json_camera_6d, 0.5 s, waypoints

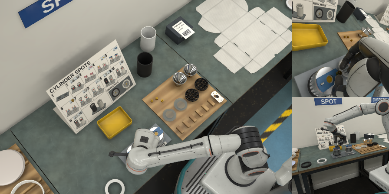R -27 238 1532, -4 45 89, 24 -86 44, 8, tips 24 46 155, 25 88 157, 9 62 105, -14 57 94, -31 55 84. Base. Camera 1566, 4 -45 -89
{"arm": {"position": [-0.027, 0.238, 1.532], "rotation": [-0.969, -0.234, 0.075, 0.243, -0.864, 0.441], "gripper": 0.008, "thumb": [0.024, 0.046, 0.155], "index": [0.025, 0.088, 0.157], "middle": [0.009, 0.062, 0.105], "ring": [-0.014, 0.057, 0.094], "little": [-0.031, 0.055, 0.084]}, "base": [0.000, 0.000, 0.000]}

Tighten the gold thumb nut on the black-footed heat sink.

{"arm": {"position": [-0.028, 0.235, 1.531], "rotation": [-0.831, 0.480, -0.280, -0.554, -0.751, 0.358], "gripper": 0.007, "thumb": [0.024, 0.046, 0.155], "index": [0.025, 0.087, 0.157], "middle": [0.009, 0.062, 0.106], "ring": [-0.014, 0.057, 0.094], "little": [-0.030, 0.056, 0.084]}, "base": [0.000, 0.000, 0.000]}
